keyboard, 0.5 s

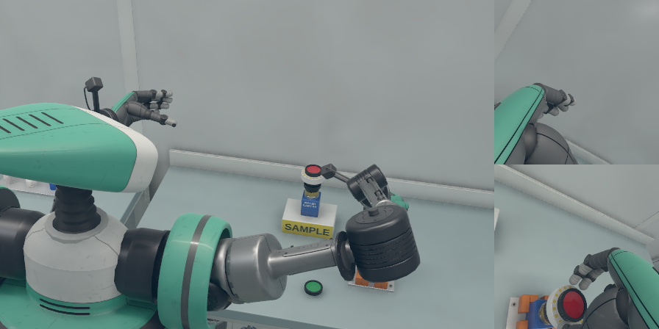R 302 980 1169, 2 100 -1, 63 -1 77, 48, tips 15 15 124, 24 77 125, 6 79 125, -10 41 62, -21 41 56. L -162 751 1301, 96 20 17, 17 1 -98, 96, tips 15 12 123, 21 -106 124, 4 -106 125, -13 -107 122, -28 -104 102. Base. Camera 1126, 1 57 82, 100 -1 0

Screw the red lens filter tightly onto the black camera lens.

R> d2 f1 s2 k1 q37 z2 index 0 1 0 ring 0 0 2 little 0 -1 2
